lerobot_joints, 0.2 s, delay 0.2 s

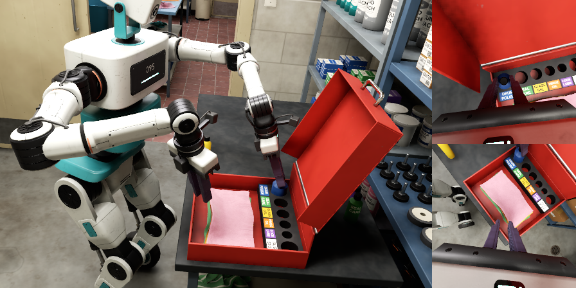R joints 94 65 -82 104 -77 85 -26, 469 -265 156, 12 28 -95, 92 -39 0, 22. L joints 98 1 -104 63 -99 77 82, 616 7 84, 37 11 -92, 29 -96 0, 32. Torso joints 326. Base. Camera 766 -1006 780, -30 81 -51, 91 39 9
{"right_j1.pos": 94.4, "right_j2.pos": 64.8, "right_j3.pos": -82.4, "right_j4.pos": 104.4, "right_j5.pos": -77.2, "right_j6.pos": 84.5, "right_j7.pos": -26.5, "right_grip.pos": 18, "left_j1.pos": 97.6, "left_j2.pos": 0.9, "left_j3.pos": -104.3, "left_j4.pos": 63.4, "left_j5.pos": -99.4, "left_j6.pos": 77.0, "left_j7.pos": 82.0, "left_grip.pos": 25, "t1.pos": 325.6, "forward.pos": 0.0, "left.pos": 0.0, "turn_left.pos": 0.0}

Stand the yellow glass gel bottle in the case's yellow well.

{"right_j1.pos": 94.5, "right_j2.pos": 64.9, "right_j3.pos": -82.4, "right_j4.pos": 105.7, "right_j5.pos": -77.4, "right_j6.pos": 84.3, "right_j7.pos": -24.8, "right_grip.pos": 30, "left_j1.pos": 98.3, "left_j2.pos": 1.3, "left_j3.pos": -104.0, "left_j4.pos": 64.5, "left_j5.pos": -99.2, "left_j6.pos": 77.5, "left_j7.pos": 82.4, "left_grip.pos": 25, "t1.pos": 325.7, "forward.pos": 0.0, "left.pos": 0.0, "turn_left.pos": 0.0}
